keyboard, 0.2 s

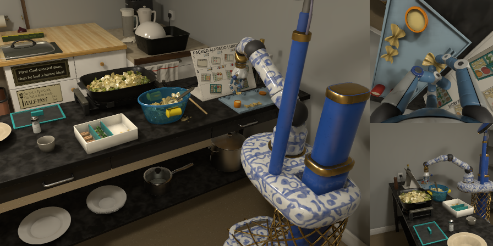R 326 791 1767, 0 100 -1, -55 1 83, 25, tips 0 29 102, 15 9 147, -12 9 147. Base. Camera 1690, 1 50 87, 100 -2 0

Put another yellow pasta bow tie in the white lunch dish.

> a10 r39 s13 q6 x15 index -2 0 0 middle -3 -2 -1
